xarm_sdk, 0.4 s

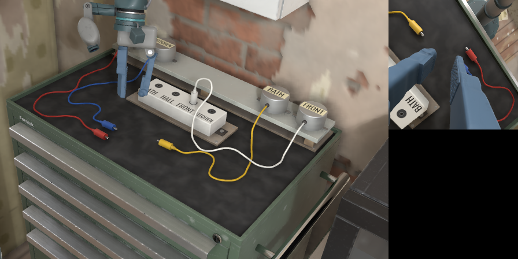R 613 88 103, -32 -21 -92, -61 79 3, 28. Base. Camera -123 -586 753, 67 44 -60, 60 -80 8
arm.set_servo_cartesian([612.7, 87.8, 103.0, 178.3, -22.6, -141.8])
arm.set_gripper_position(263)
base.move(0.0, 0.0, 0.0)

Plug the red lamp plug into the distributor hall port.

arm.set_servo_cartesian([581.3, 105.8, 82.4, 179.4, -39.7, -117.5])
arm.set_gripper_position(289)
base.move(0.1, -0.1, 0.0)
